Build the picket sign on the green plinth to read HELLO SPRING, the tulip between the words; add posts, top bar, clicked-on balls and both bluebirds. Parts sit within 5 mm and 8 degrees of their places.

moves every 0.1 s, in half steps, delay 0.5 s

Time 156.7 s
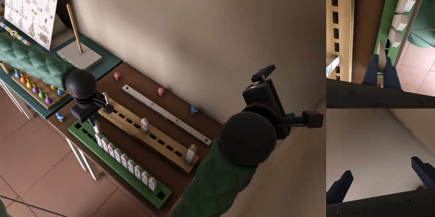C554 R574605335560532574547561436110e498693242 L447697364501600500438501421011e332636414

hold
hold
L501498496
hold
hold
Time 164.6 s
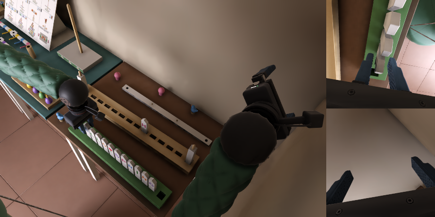C554 R575605335560532574547561436110e498693242 L439708366500600499438499421028e323637412

L592476509e595508512
L596488510502496501500
L594496510
L595502508500498500500
L592506511500496500500
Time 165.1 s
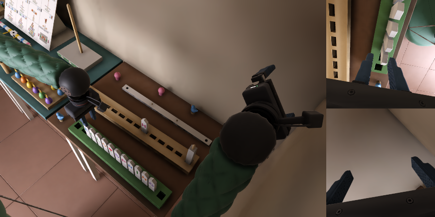C554 R574605335560532574547561436110e498693242 L446694367501600500438500422028e330634415

L592510511
L588512509501498498500
L574512507501498498500
L555510506
L527504503
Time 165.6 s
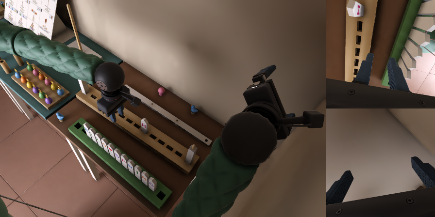C554 R575605336560532574547561436110e498693242 L471692370500600500440500420028e354638416

hold
hold
hold
hold
hold
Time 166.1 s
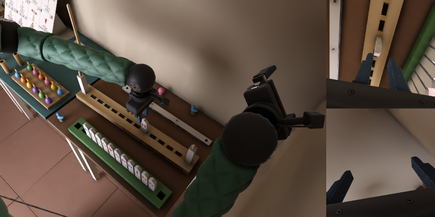C554 R575606335560532574547561436110e498693242 L494696373500600500442500419028e374641413

L497498501
hold
hold
hold
L497526501500498500500
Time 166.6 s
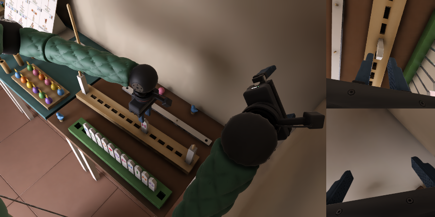C554 R575605335560532574547561436110e498693242 L494696373500600500442500419028e374641413

L497552501
L498558499
L498546499
L498526499
hold
hold
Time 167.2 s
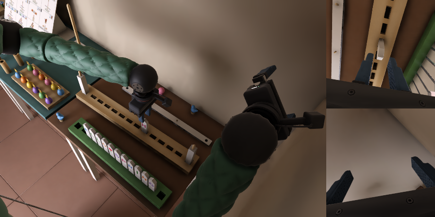C554 R575605335560532574547561436110e498693242 L494698373500600500442500418028e374641413

L496496499500500500472
hold
hold
hold
hold
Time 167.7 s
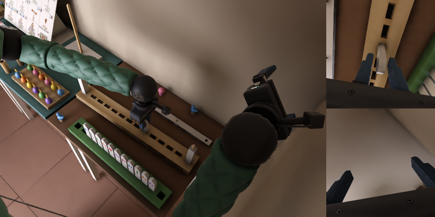C554 R575605335560532574547561436110e498693242 L494708373500600500443500418028e373645410

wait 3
L498468499
L495440496e507476515
L475430481500502500500
L448440467
L421462477500502500500
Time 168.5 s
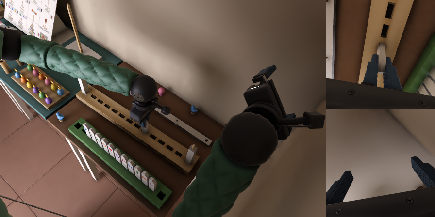C554 R575605335560532574547561436110e498693242 L493708373500600500443500418011e373645410

L405482499500502500500
L399496518
L401498529500502500500
L401498535
L403500534499502502500
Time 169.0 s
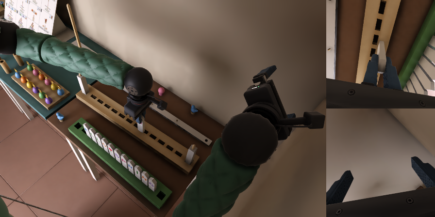C554 R575606335560532574547561436110e498693242 L486694369500600500442500419011e366640414

L402502532499504502500
L404502521
L406508497500502500500e413468495
L415516470500502500500
L439520457
